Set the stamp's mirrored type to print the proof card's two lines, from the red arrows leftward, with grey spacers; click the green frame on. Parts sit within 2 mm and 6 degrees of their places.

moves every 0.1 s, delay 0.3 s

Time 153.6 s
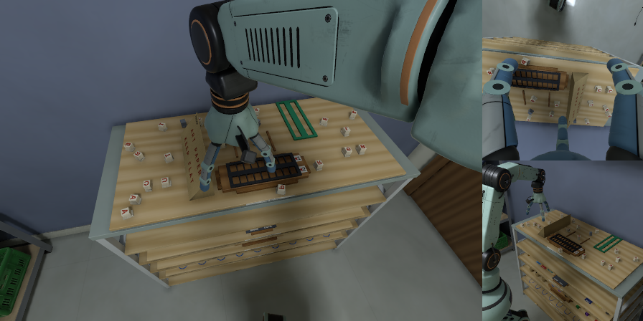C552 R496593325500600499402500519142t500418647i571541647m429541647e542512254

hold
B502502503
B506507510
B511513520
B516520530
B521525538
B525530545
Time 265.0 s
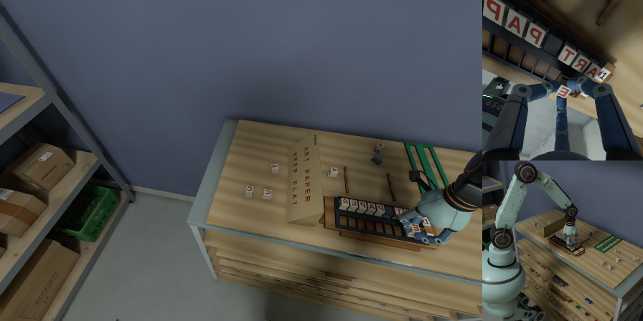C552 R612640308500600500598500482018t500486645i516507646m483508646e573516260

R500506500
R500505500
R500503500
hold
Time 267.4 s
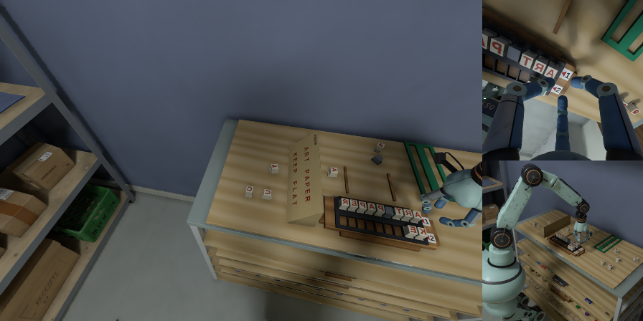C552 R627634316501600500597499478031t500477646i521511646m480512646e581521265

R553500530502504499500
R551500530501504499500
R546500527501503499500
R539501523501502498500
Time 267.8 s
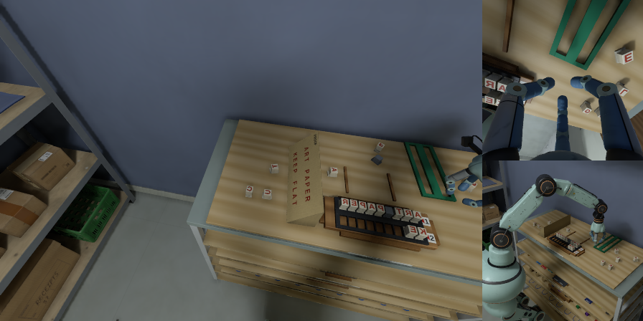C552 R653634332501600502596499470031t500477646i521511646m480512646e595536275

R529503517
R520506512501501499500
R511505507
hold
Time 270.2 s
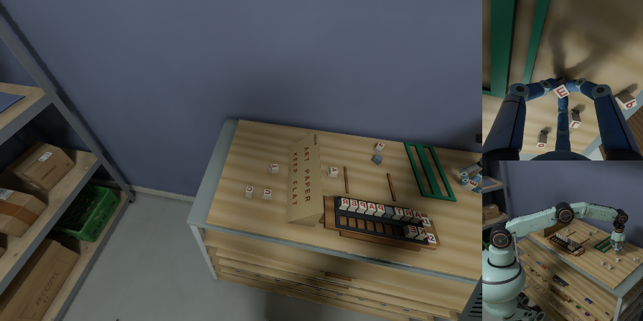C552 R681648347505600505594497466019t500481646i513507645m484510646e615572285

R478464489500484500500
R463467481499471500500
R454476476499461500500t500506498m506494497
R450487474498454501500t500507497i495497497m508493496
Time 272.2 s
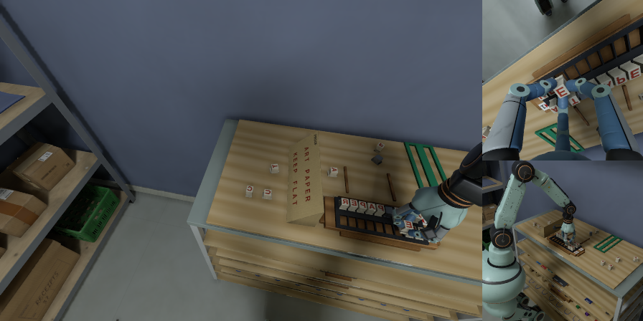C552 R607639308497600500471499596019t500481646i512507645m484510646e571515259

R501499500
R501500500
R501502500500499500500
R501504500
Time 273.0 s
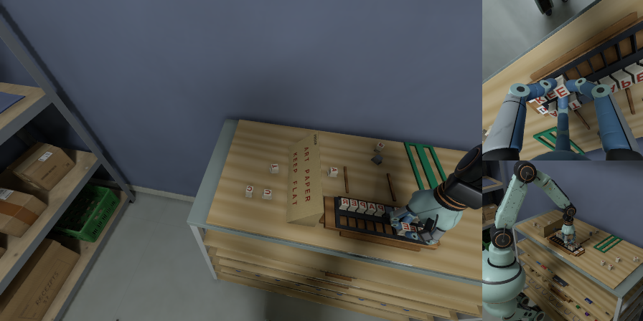C552 R607641309497600500470499595019t500481646i512507645m484510646e572516260

hold
hold
Rm508492496
Rt500503498i498499499m504496498
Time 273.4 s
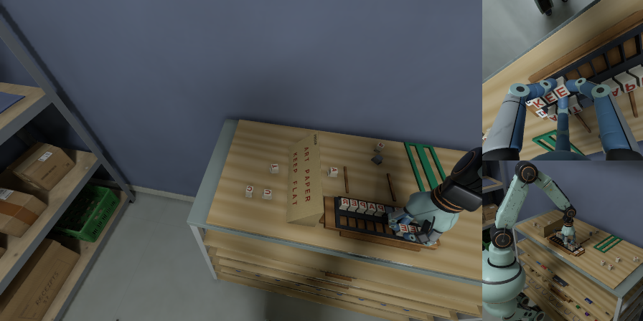C552 R607643309497600500470499595019t500481646i512507645m484510646e573517261

Rt500499500i501500500m499500500
Rt500497500i502501500m498501500
Ri503501500m498501500
Ri502501500
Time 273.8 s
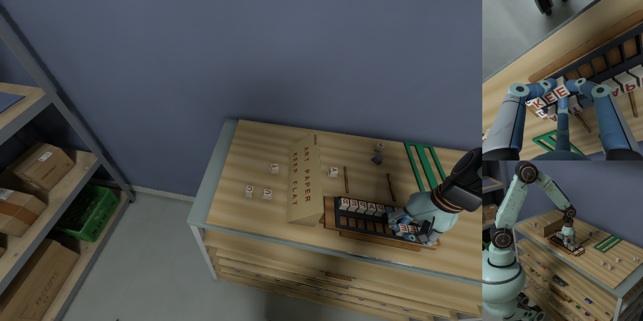C552 R607643309497600500470499595020t500481646i513507645m483510646e573517261

hold
R502490501
R505478503i501501500
R519476513500497500500i503502501
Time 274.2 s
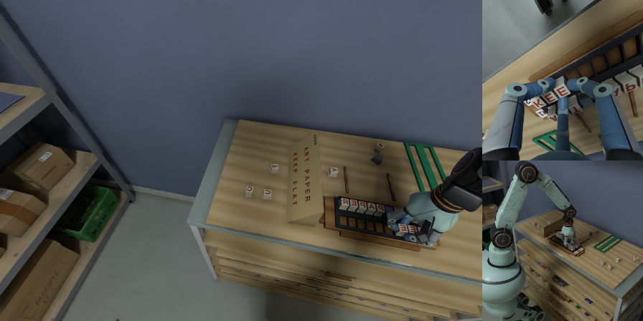C552 R607643309497600500470499595025t500478646i515508645m481512646e572517261

R538483526500493500500t500499501i504503501m499500500
R552491535500489499500
R557496538500487499500t500499501i503502501
R556499538500485499500t500499500m499500500
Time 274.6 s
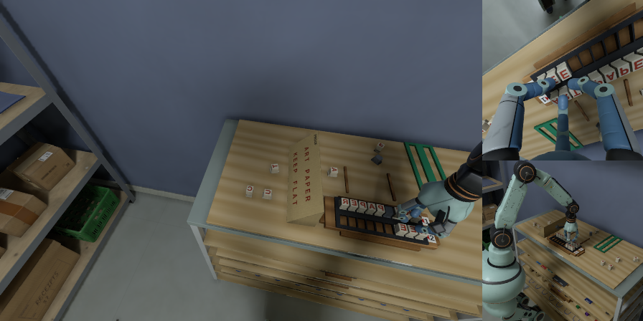C552 R613635313497600500467499594026t500478646i517509645m481512646e572516260

R557500538501484498500
R557501538501485498500
R555501538501485498500
R551502535501487498500
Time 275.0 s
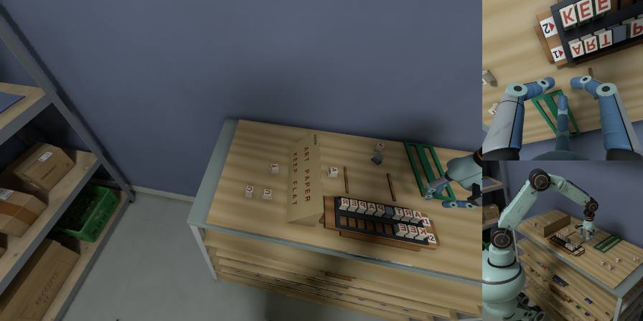C552 R637633329497600499448499585030t500477647i520512646m480512646e585527271

R544503530501490499500
R535504524501494499500
R525506517
R514505510501499499500
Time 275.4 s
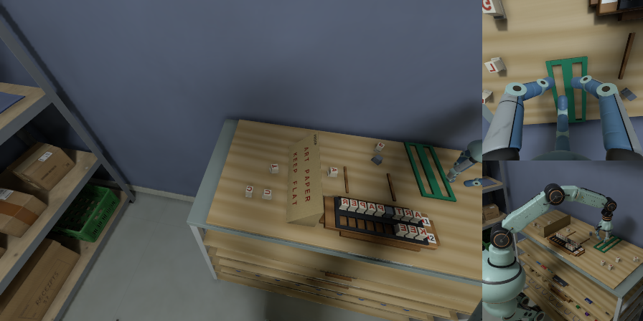C552 R657634343499600499433500574031t500476646i520512646m480512646e601547282

hold
hold
hold
hold
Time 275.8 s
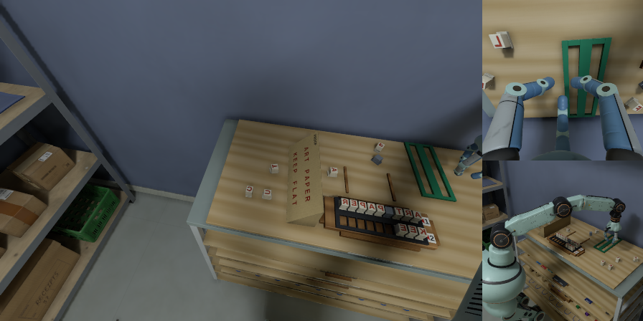C552 R669636350499600500429500570031t500476646i520512646m480512646e609566287

B500498500
B500493500
B501487500
B501482499
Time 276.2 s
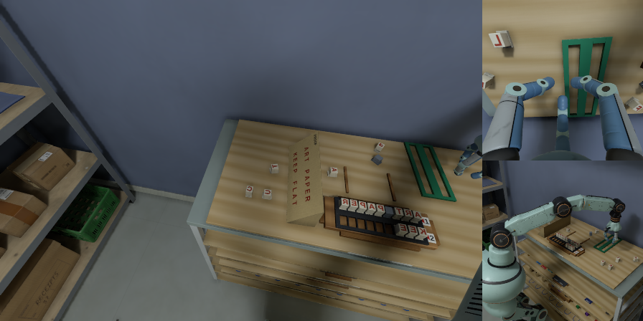C552 R669636351500600500429500570031t500476646i520512646m480512646e610566287

B501476499
B502472499
B502469499
B502466499
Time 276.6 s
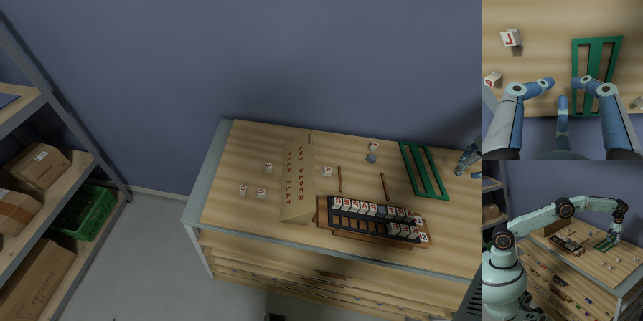C552 R669636351500600500429500570031t500476646i520512646m480512646e608566287

B502465499
B502465499
B502465499
B502467499
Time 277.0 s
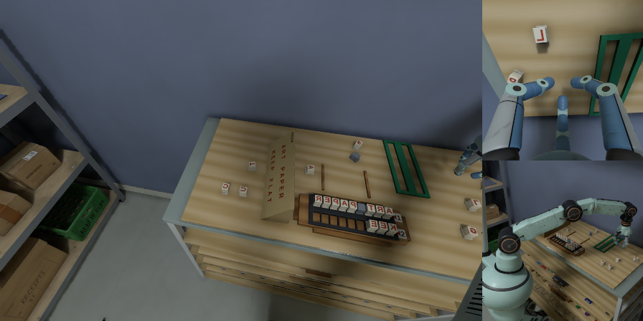C552 R669636351500600500429500570031t500476646i520512646m480512646e608566287

B501470499
B501474499
B501479499
B501485499
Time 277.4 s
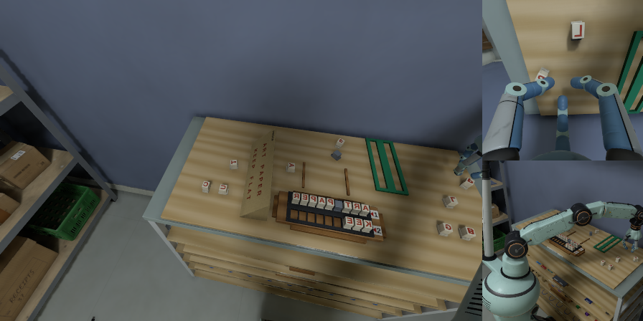C552 R669636351500600500429500570031t500476646i520512646m480512646e607566287

B501490500
hold
hold
hold
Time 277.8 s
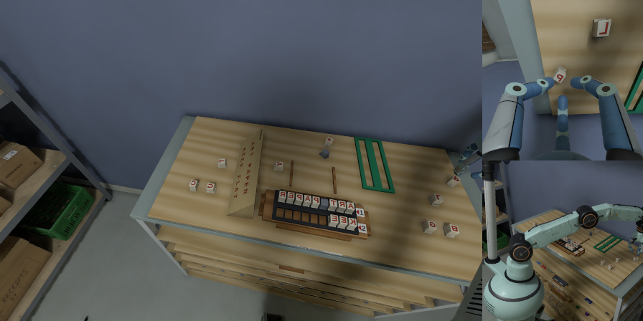C552 R669636351500600500429500570031t500476646i520512646m480512646e609566287

hold
hold
R504515499500502500500
R506529499500503500500
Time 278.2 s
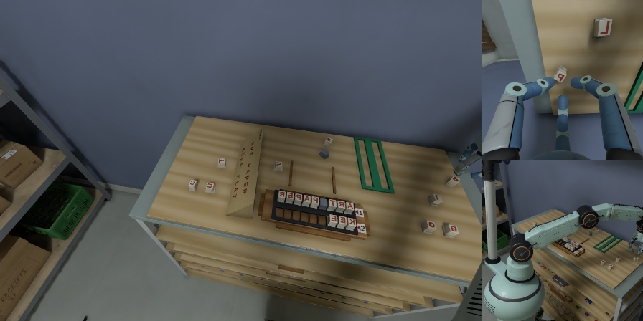C552 R669636351500600500429500570031t500476646i520512646m480512646e610566287

R505531499
R502524500t500505500i496498500m504498500
R500513500
Rt500505500i496498500m504498500
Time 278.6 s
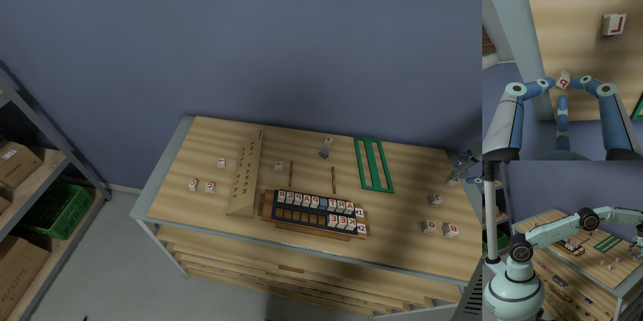C552 R670644350500600500431500572031t500476646i520512646m480512646e611569288

Rt500505500i500499500m499500500
Rt500501500i498499499m502499499
Rt500503498i494497497m506497497
Rt500505497i489494495m511494495
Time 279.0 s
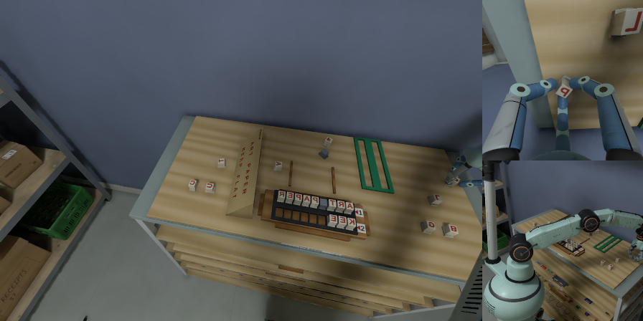C552 R671648350500600500431500572024t500482646i518510647m482510647e611571288

Rt500506497i489494495m512494495
Ri489495495
hold
hold
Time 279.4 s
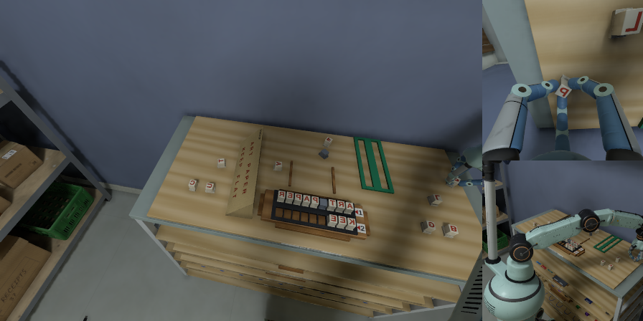C552 R671648350500600500431500572020t500484645i517509646m483509646e611571288

R497484499500501500500
R490470497500504500500
R472467492500511500500
R454472486500520500500
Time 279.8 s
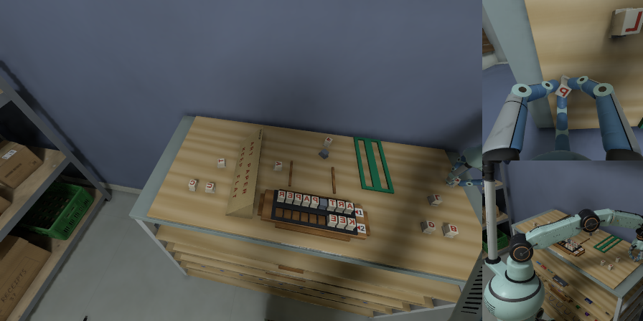C552 R670648350500600500431500572019t500485645i517508646m483508646e611571288

R442480482500532501500
R436490481500543501500
R435497481499548501500
R434500480499550502500
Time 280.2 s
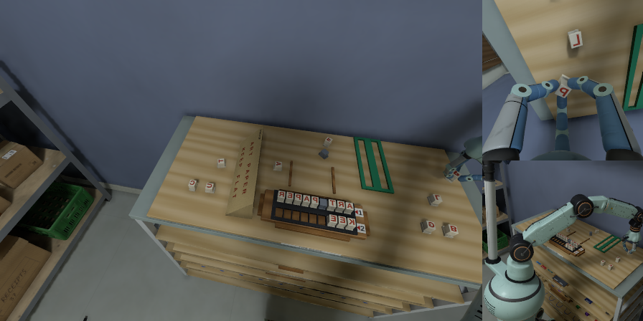C552 R656635346501600501449500586019t500485645i517508646m483508646e602551284

R434501480500550502500
R434500480500551501500
R434500480499550501500
R433500480499551502500
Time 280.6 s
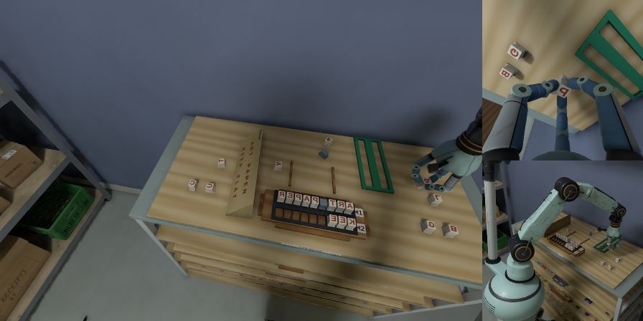C552 R628633337500600501518499598019t500485645i517508646m483508646e585531276

R434500481500550502500i489497495
R434501481500550501500
R435501481500547501500
R436501482500544502500
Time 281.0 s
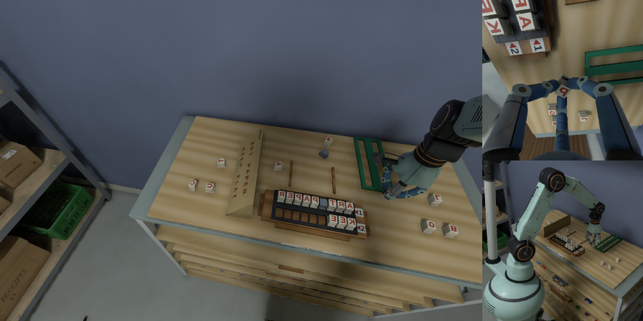C552 R599633329500600500581500559019t500485645i517508646m483508646e570519267

R442501484500533502500
R451502486499521501500
R463503490499511501500
R474504494500505501500
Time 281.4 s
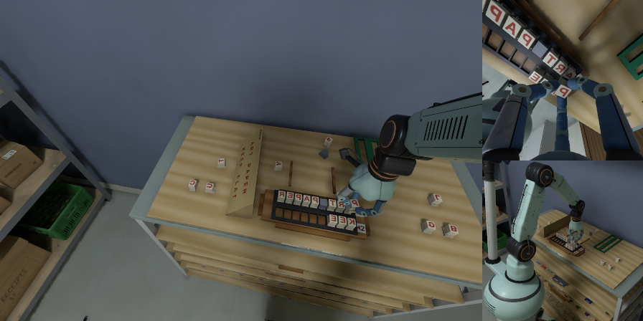C552 R572633320501600501600499496019t500485645i517508646m483508646e560513257

R486503497
R495501499500500501500
hold
hold
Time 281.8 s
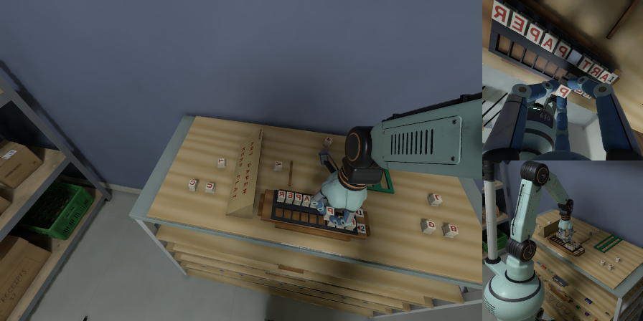C552 R558634316501600500598499481019t500485645i517508646m483508646e556511253

hold
R501501500500499500500
R501503500
R501504500500499500500m512497495
R500505501
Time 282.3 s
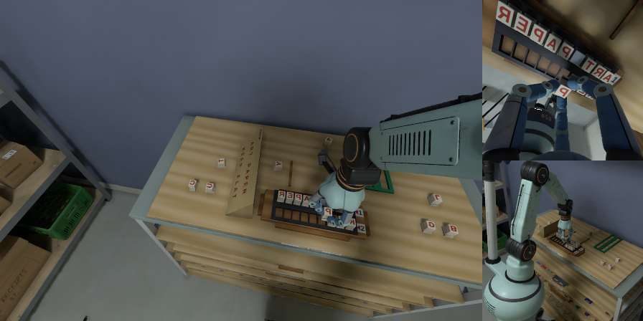C552 R557635316500600500598500481019t500485645i517508646m483508646e555511253

R500506500
R500506500
R500506500
R500506500i488497495
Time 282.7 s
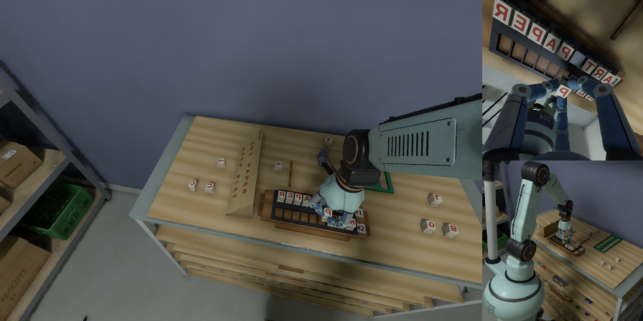C552 R557636316500600500598500483019t500485645i517508646m484508646e555511254

R500505500
R500505500
R500506500
R500506500
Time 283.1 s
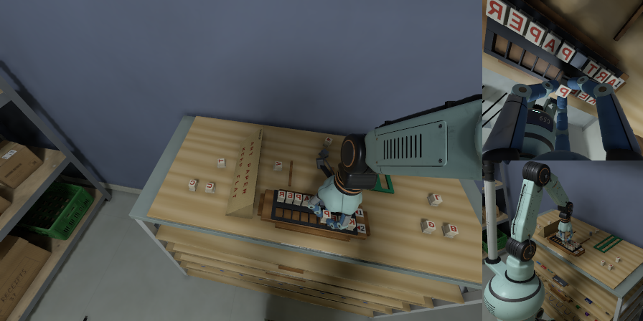C552 R557639316500600500598500483019t500485645i517508646m484508646e556512256

R500506500
R500505500
R500505500t500504498
R500504500i488498495
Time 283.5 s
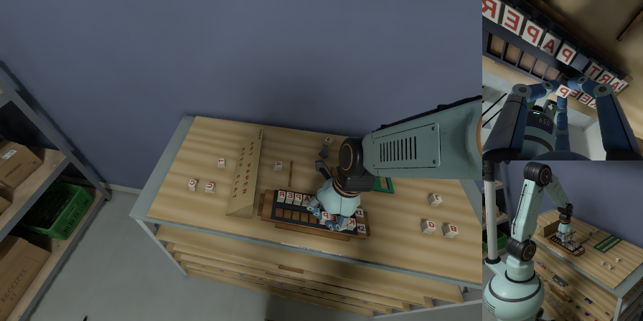C552 R557641316500600500598500483019t500485645i517508646m484508646e556513258

hold
hold
Rt500503498i490498496m510497495
Rt500501499i496499498m504499498
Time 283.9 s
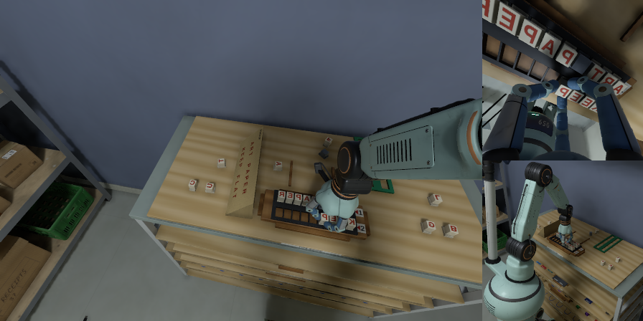C552 R557644316500600500598500483019t500485645i516508646m484508646e556514260

Rt500499500i501500500m499500500
Rt500497500i502501500m498501500
Rt500496500i503502500m497502500
Rt500497500
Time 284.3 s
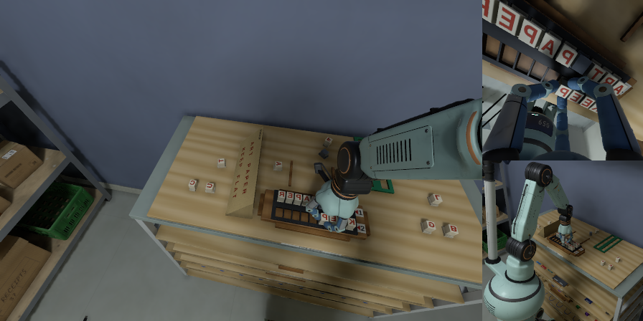C552 R557644316500600500598500483019t500485645i517509646m483509646e556514260

R500499500i501501500m499501500
R500490501t500498501m500501500
R501478504t500497501i500501500
R506477520500495500500t500497502m500501501
